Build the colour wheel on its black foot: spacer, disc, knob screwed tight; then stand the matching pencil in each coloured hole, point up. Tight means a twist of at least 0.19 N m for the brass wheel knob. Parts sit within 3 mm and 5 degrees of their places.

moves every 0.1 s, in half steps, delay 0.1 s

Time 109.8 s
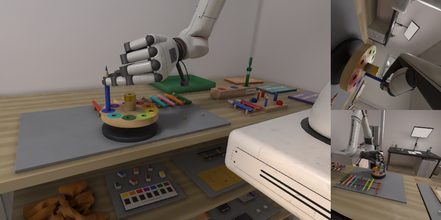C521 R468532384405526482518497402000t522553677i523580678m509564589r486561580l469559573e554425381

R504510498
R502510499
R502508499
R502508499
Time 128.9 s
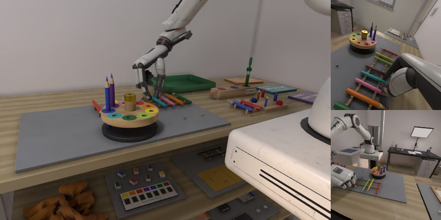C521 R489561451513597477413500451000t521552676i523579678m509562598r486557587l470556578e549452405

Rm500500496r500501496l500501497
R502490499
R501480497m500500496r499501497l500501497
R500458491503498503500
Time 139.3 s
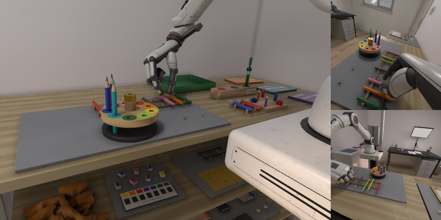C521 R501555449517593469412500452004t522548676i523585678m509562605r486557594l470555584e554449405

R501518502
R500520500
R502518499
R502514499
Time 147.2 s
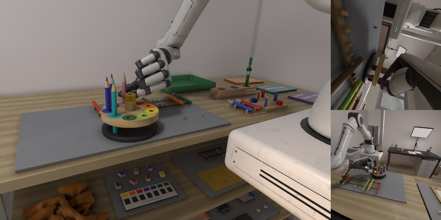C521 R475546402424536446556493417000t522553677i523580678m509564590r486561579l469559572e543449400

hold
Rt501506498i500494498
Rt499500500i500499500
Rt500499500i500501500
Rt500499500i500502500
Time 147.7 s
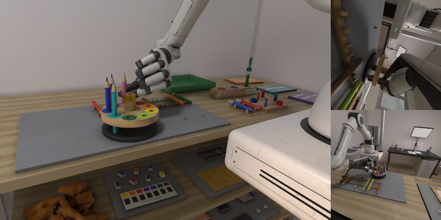C521 R475546402424536446556493417000t522552677i523581678m509564590r486561579l469559572e544449399

Rt501498500i500502500
Rt501498500i500503500
Rt501498500
Rt499498500m500499506r500499502l500499502
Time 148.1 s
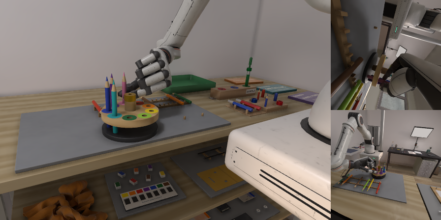C521 R475546402424536446556493417003t522549677i523583678m509564590r486561579l469559572e544449399

Ri499501500r500497509l501497508
Rm500497507r500498506l500498506
Rm500499508l500499503
Rm500500507r500500503l501498504
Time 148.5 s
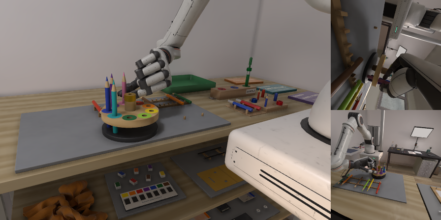C521 R475546402424536446556493417004t522548677i523586678m509561597r486558586l469556579e544449399

R503494501m500502505
R508488503m500500503l501499504
R516480511499502498500m500500503r500500503
R524474520499506492500l500501502
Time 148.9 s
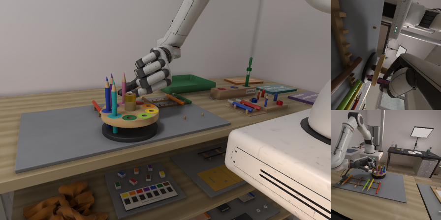C521 R475544402424536446556493417005t522548677i522585678m509562604r486558589l470554582e544448399

R530474533496516482500r500500503
R534480544493526468500r500499502
R537490554490532458500
R536498556491536454500
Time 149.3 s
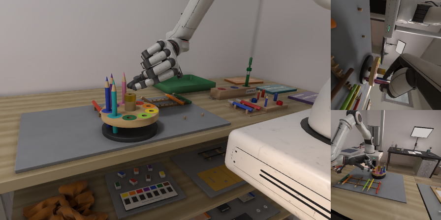C521 R481540410424546454544483412005t522548677i522585678m509562606r486558593l469555584e550444399

R536502558492540451500
R535504559492540451500
R535506559492538451500
R533508560492538451500
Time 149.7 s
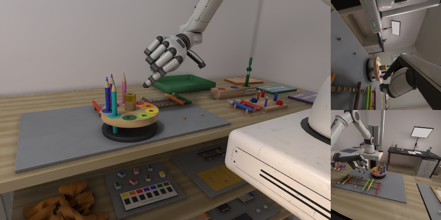C521 R489542424435569470508467406005t522548677i522585678m509562606r486557593l469555584e557441400

R532506563492540451500
R532508563494540450500
R529510561494540452500
R529512561494540452500
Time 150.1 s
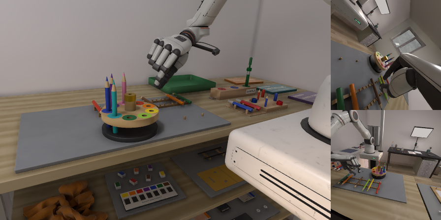C521 R498546440461590481462466414005t522548677i522585678m509562606r486557593l469555584e561441402

R529512566494540450500
R528516564494538450500
R527518562494536452500
R526520560493536455500
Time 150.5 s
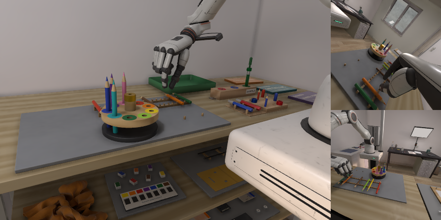C521 R505549452488598482432479430005t522548677i522585678m509562606r486557593l469555584e561444405

R522520551497530462500
R515516535500520474500
R508510518501512487500
R503502507502504495500
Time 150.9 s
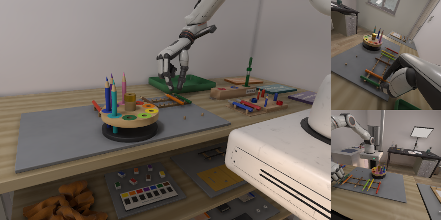C521 R511554463511597477414497448005t522548677i522585678m509562606r486557593l469555584e560452410

hold
hold
R501500497
hold
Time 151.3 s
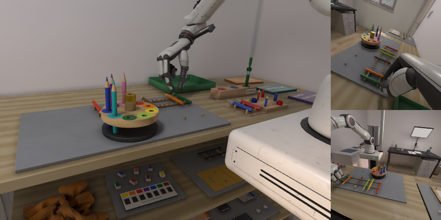C521 R512554464513596477413500450005t521548677i522585678m509562606r486557593l469555584e560453410

hold
R501498497
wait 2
R501504497
R501508497
R502514499
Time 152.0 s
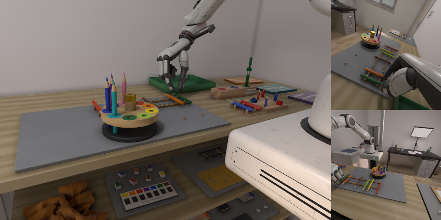C521 R512555464513596477413500450005t522548677i522585678m509562606r486557593l469555584e560453410

R502518499
R502520499502502499500
R502516499
R502512499
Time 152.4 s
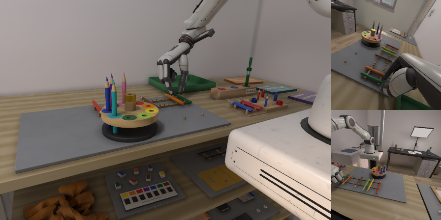C521 R512559464513597477413500451005t521548677i522585678m509562606r486557593l469555584e559455411

R501508497
hold
hold
hold
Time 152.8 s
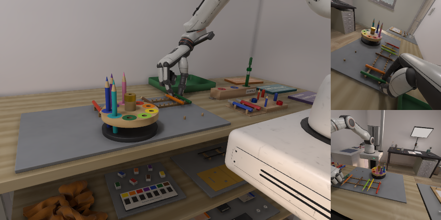C521 R512561464513597478413500451004t521548677i522585678m509562606r486557593l469555584e559455411

hold
Rt500506500i500495500
hold
Rt500506500i501494500
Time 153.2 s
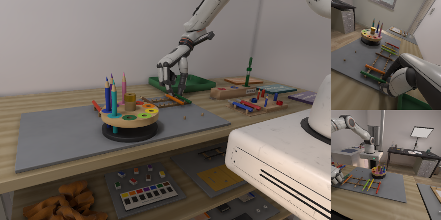C521 R512561464513597478413500451000t522550677i522582679m509562606r486557593l469555584e559455411

Rt500502499i500498499
R502500499t500507498i501493498m500500498r500500499l501500499
Rt501512496i502489496m500499495r500500496l501501496
Rt501514495i502487495
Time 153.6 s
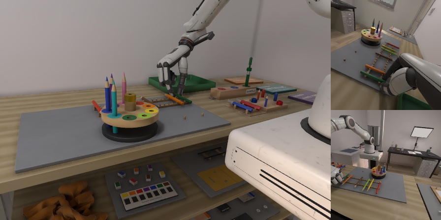C521 R512561464513597478413500451000t521552677i523581678m509562603r486557592l470556583e559455411

Rm500500495r500500496l501501496
Rt501513496i502487496m500500495r500500496l501501497
Rr499500496l501501497
Rm500500496r499501496l500501497
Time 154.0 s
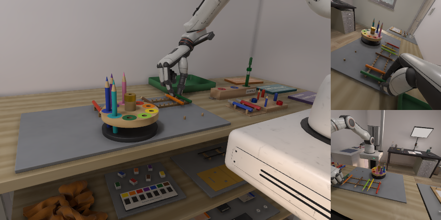C521 R512561464513597478413500451000t522553676i523580678m509561598r486557587l470557578e559455411

Rm500500496r500501496l500501497
hold
R501494497m500500496r500501496l500501497
R501486497
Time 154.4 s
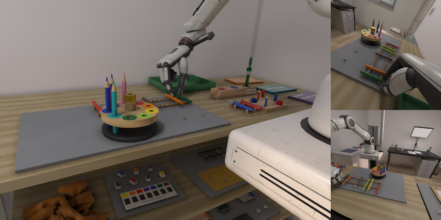C521 R512561464513597478413500451000t522553677i523580678m510561594r486558583l470558575e559455411

R500472491502496504500m500501497r499502498l500501498
R497456479505492511500
R490444458507488521500m500502498r499502499
R487440436511482530500
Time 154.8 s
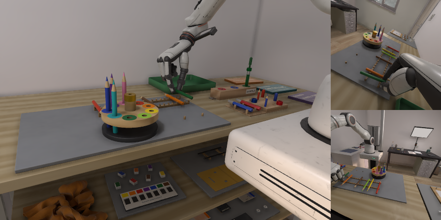C521 R511554461508598481415497447000t521553677i523580678m510563590r486560580l469559573e560450408

R484442419513474536500
R482448410514470542500
R481454406513470545500
R481458406514468546500
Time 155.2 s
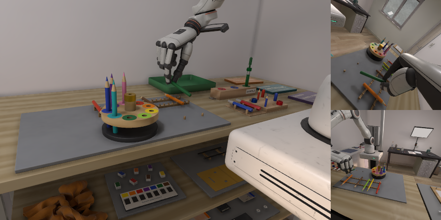C521 R506542444483598492431482430000t521553677i523580678m510564589r485561580l469559572e564432395

R480462404515468548500
R479466402515466548500
R479466402514466546500
R477468403515466548500
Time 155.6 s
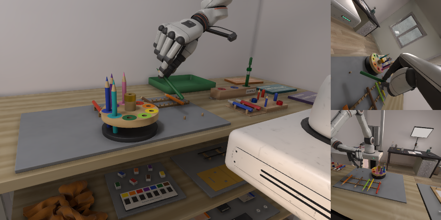C521 R499534424451587497458473413000t521553677i523580678m510564589r485561580l469559572e568422382

R478472405515466548500
R476474406515466548500
R474474406515466548500
R474476405515464550500
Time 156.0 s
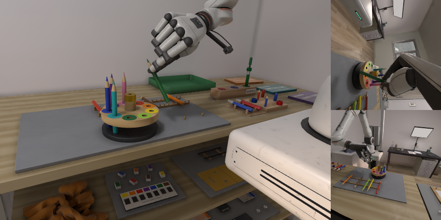C521 R492525400422562490494478403000t521553677i523580678m510564589r485561580l469559572e569416372

R474480406515464550500
R473482409515464548500
R476488416513468545500
R481498436511476535500
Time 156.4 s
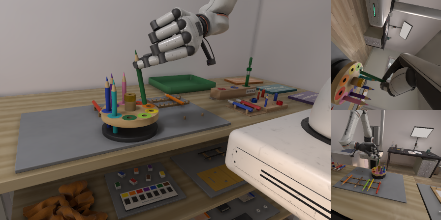C521 R486520382410538477521492403000t521553677i523580678m510564589r485561580l469559572e567416370

R488508457508484523500
R496514480503490512500
R499514494
R502510499
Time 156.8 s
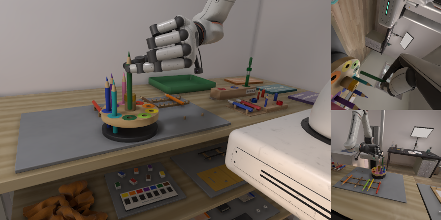C521 R483522374408525470532500405000t521553677i523580678m510564589r485561580l469559572e563417371

R502506499
hold
hold
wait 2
R502500499
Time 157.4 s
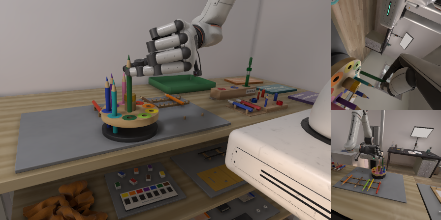C521 R483523374408525469532500405000t521553677i523580678m510564589r485561580l469559572e562418373

R502504499497500499500
R501508502496500500500
R501510502494500501500
R503510501494500501500
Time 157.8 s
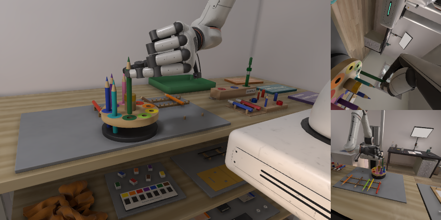C521 R483525374408525468532497405000t521553677i523580678m510564589r485561580l469559572e560420376

R502510499
R500508500
R502508499
R502510499
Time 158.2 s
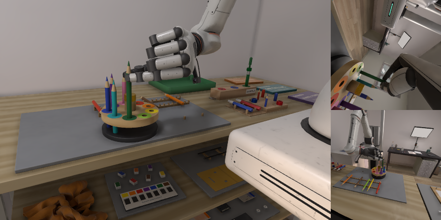C521 R483527375408524468532496405000t521553677i523580678m510564589r485561580l469559572e559421377

R502510499
R502510499
R502510499
R502510499
